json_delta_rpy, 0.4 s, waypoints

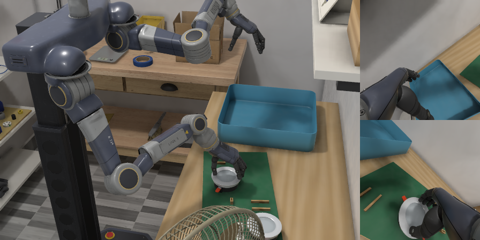R 507 1 884, 0 0 -100, 98 19 0, 66, tips 14 6 124, 21 87 125, 4 87 125, -13 88 122, -27 89 109. L 512 400 1182, 0 0 -100, -100 0 0, 96, tips 15 12 123, 21 -106 124, 4 -106 125, -13 -107 122, -28 -104 102. Base. Camera 649 -1193 1839, -21 82 -52, 97 23 -2

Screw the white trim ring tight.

{"right": {"position": {"x": 1.4, "y": -2.4, "z": -3.7}, "rotation": {"roll": -0.1, "pitch": 0.1, "yaw": -50.9}, "thumb": {"thumb_x": 0.6, "thumb_y": 0.4, "thumb_z": -0.4}, "index": {"index_x": 0.4, "index_y": -0.3, "index_z": 0.1}, "middle": {"middle_x": -0.7, "middle_y": 1.5, "middle_z": 0.2}, "ring": {"ring_x": 0.0, "ring_y": -0.2, "ring_z": 0.0}}, "left": {"position": {"x": 0.8, "y": 0.4, "z": -0.8}}, "base": {"forward": -0.3, "left": 0.1, "turn_left": 0.0}}
